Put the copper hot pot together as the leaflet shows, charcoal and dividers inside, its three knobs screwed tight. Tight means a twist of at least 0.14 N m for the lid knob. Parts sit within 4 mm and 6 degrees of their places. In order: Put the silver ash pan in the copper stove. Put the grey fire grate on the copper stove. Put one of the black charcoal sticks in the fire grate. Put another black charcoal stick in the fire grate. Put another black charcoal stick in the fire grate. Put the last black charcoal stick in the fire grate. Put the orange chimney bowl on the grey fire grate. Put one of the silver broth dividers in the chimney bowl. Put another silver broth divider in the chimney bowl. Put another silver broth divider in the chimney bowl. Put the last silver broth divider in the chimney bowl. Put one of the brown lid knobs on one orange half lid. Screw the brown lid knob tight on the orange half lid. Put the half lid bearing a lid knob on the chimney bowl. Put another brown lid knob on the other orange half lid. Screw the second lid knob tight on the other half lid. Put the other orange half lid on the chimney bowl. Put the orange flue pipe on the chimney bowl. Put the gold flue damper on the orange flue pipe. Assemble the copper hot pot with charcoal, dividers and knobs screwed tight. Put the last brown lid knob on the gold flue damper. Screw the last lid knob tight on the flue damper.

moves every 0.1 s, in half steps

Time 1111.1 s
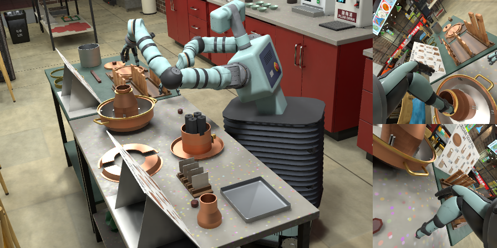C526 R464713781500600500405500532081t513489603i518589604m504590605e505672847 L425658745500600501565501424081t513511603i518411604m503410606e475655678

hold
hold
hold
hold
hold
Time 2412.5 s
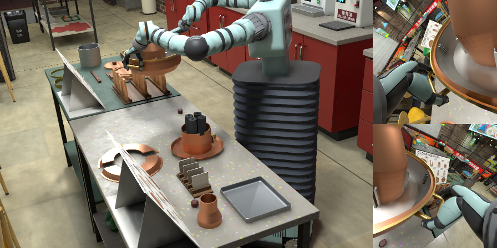C526 R470658790483594472414500552054t513507604i517580604m503569604e530611856 L431658723500600499586499450055t513493604i518421604m503431604e501620655

B485520561
B483521566
B483521566
B485520562
B487517553
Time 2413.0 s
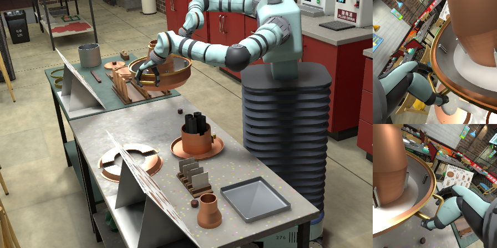C526 R473658741491595469404500527054t513507604i517580604m503569604e513611826 L453658667500600500597500474055t513493604i518421604m503431604e534620623

B490512540
L501490509 B494508525
B498504512
B501505511
B504511524
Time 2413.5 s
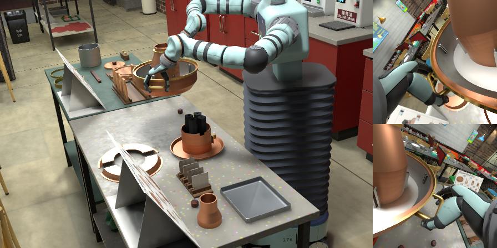C526 R474658729494594467402500519054t513507604i517580604m503569604e508612813 L461657652500600499598500482054t513493604i518421604m503431604e548621614

B507518540
B509524552
B509528561
B509530565
B510530565
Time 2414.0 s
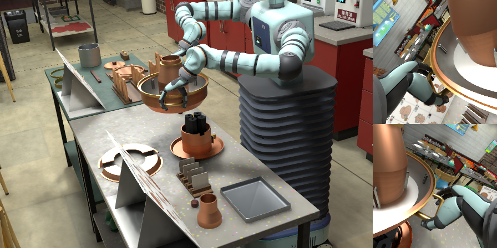C526 R476658685501595468400500497054t513507604i517580604m503569604e491612779 L480658607500600500600500504054t513493604i518421604m503431604e572621593

B509528560
B508523551
B506517538
B504510523
hold
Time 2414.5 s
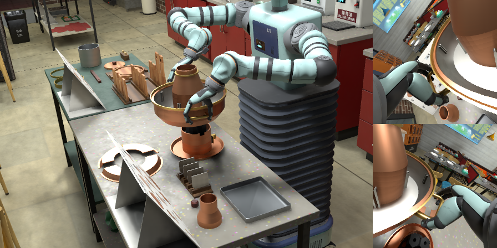C526 R483658658505595468402500482054t513507604i517580604m503569604e483611750 L498658582500600500598500519055t513493604i518421604m503431604e594620579

Rt503526497
hold
hold
hold
R503500522501496502500 L510502522500498500500
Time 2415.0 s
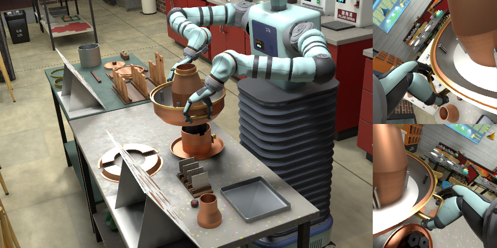C526 R483658660506595468402500482055t513507604i517580604m503569604e483612749 L497658583500600500598500520054t513493604i518421604m503431604e594621579

R499508549500494500500 L517508554500494500500
R497512567498492501500 L519508572498494501500
R497512574498492501500 L519510579498494501500
R497514572500492500500 L521512578500492500500
R497516567500492500500 L519514572502492499500
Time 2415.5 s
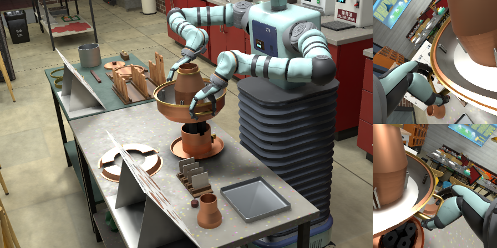C526 R482664677507594468403499475055t512507604i517580605m503569604e481615767 L502664602499600499596501528054t513493604i518421604m503431604e594622579

R497516564501492502500 L520516569502494499500
R497516564501490502500 L521516570500494500500
R497516564500490500500 L520514573500494500500
R497514567500492500500 L520512576500494500500t502471495i498526499m501503500
R497514567500492500500 L520512576500494500500
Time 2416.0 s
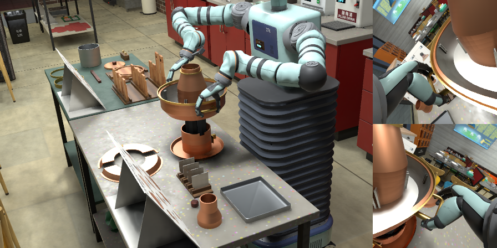C526 R480670694510594468406499467055t513507604i517580605m503569604e486619788 L507670622499600499594501535055t513493604i518421604m503431605e588626580

R497514564501492502500 L519514572500494500500
R500510553501494502500 L518512560500494500500
R500506539500494500500 L513506544500496500500
R502500521 L508500523
hold
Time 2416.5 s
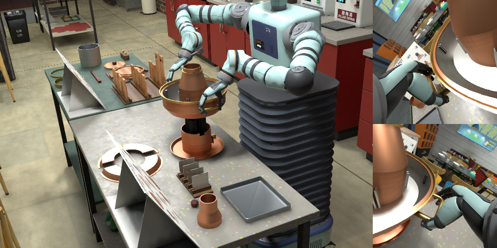C526 R480674705511594469408499462055t513507604i517580605m503569604e491619801 L510674633499600499592502539055t513493604i517421604m504430605e579631584

hold
R503492501
hold
hold
L504492502
L506492501
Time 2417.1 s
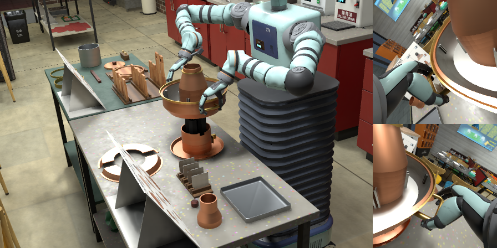C526 R480674705511594469408499462055t513507604i517580605m503569604e492619801 L510674633499600499592501539055t513493604i517421604m504430605e579631583

hold
L504494499
hold
hold
R502506503 L504504502
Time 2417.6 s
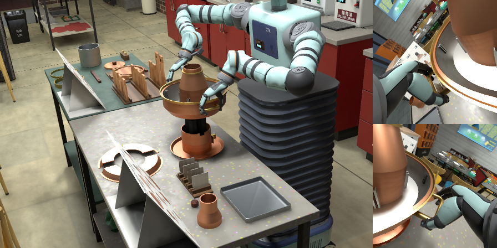C526 R480674705511594469408499462055t513507604i518580605m503569604e491619801 L510674633499600499592501539055t514493604i517421604m504430605e579631583

R502518503e499510498 L502518503
R502526503e499518496 L502526503
R502532503e500524493 L504530502t500471495
R502534503e501528494 L504534502
R502534503e501526494 L504534502
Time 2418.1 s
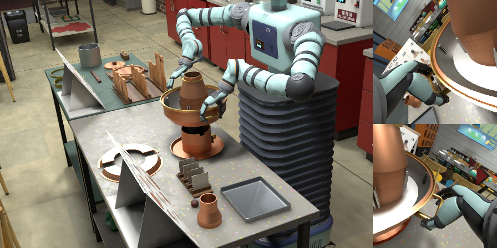C526 R479683705511595469408499462055t513507604i518580605m503569604e491625800 L510684633499600499592501539055t514493604i517421604m504430605e580638585

R504530502e501524494 L503530501
R504524502t502526496e501522494 L503524501
R504512502e501512497 L504512502
Re500502500
hold
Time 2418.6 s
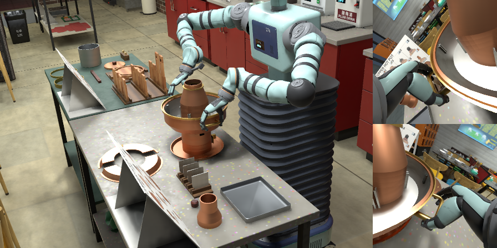C526 R480690705511594469408499462054t512507604i518580605m503569604e492629800 L510690633499600499592501539055t514493604i517421604m504430605e581642586

hold
hold
L503492501t499471495
R503492501
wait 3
R503494501 L503494501
R501498502 L503498501
R502500503 L502502503
